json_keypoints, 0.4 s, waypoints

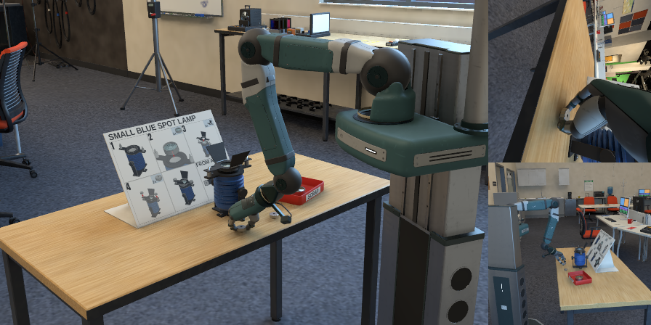R 299 -331 15, -14 -57 -81, 97 -24 0, 10, tips 15 29 124, 16 65 125, 7 43 68. Base. Camera 846 1191 745, -33 -89 -31, -94 35 -2
{"arm": {"points": [316.0, -262.9, 111.8, 284.6, -327.6, 14.6, 313.8, -334.9, 14.7], "thumb": [15.3, 29.3, 123.7], "index": [15.8, 65.3, 125.3], "middle": [6.6, 43.4, 67.7]}, "base": [0.0, 0.0, 0.000]}

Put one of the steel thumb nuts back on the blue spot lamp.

{"arm": {"points": [320.4, -269.6, 149.8, 294.0, -335.5, 52.6, 313.4, -340.4, 52.7], "thumb": [16.3, 39.6, 120.9], "index": [17.2, 55.9, 122.2], "middle": [6.6, 43.5, 63.3]}, "base": [-0.1, 0.0, 0.000]}
